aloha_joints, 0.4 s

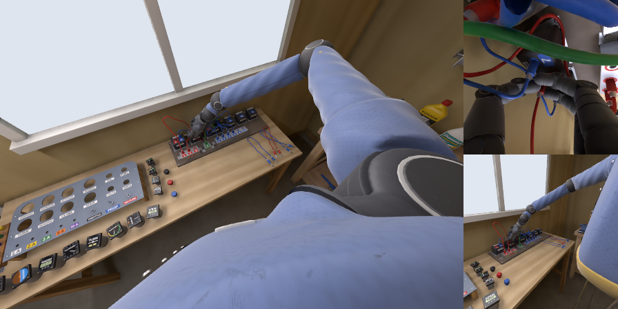R joints 82 37 -116 97 -22 -17 -17, 864 -63 94, 45 43 -79, -86 45 -24, 0, tips 0 -12 159, 15 -1 156, -15 14 162. Torso joints 916. Base. Head -24 57. Camera 121 -34 869, 50 -22 -84, -40 -92 0
[1.435, 0.644, -2.024, 1.696, -0.377, -0.304, -0.305, 0.00, 0.000, -0.012, 0.159, 0.015, -0.001, 0.156, -0.015, 0.014, 0.162, 0.916, 0.000, 0.000, 0.000, -0.411, 0.988]

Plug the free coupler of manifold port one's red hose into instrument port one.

[1.481, 0.550, -2.030, 1.612, -0.620, -0.215, -0.187, 0.00, 0.000, 0.008, 0.144, 0.015, -0.009, 0.151, -0.015, -0.008, 0.149, 0.916, 0.000, 0.000, 0.001, -0.409, 0.987]
